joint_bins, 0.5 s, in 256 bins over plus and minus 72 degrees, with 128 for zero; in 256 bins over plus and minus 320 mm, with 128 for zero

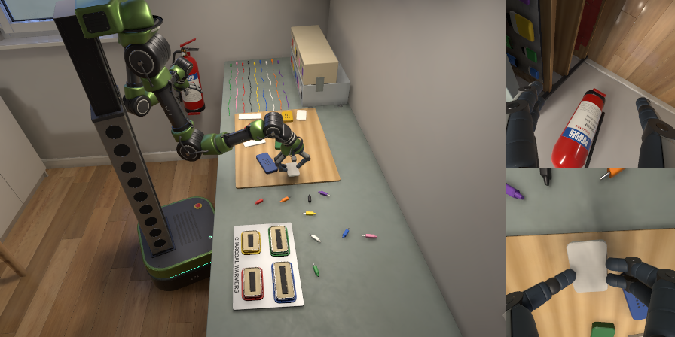R joints 30 6 108 9 -75 167, 501 -448 910, 1 0 -100, -96 29 -1, 37, tips 0 -27 129, 12 27 131, -12 27 131. L joints 33 -23 128 -28 -111 -35, 282 427 865, 33 34 -88, -94 6 -33, 126, tips 0 75 145, 12 -74 147, -12 -74 147. Torso joints 651. Base. Camera 21 -1331 1813, 25 70 -67, 92 -38 -6

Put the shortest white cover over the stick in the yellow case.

160 125 137 145 116 104 45 128 129 128 128 127 128 128 127 128 128 128 128 128 128 128 255 128 128 128 128 128 128 128 128 128 128 128 128 128
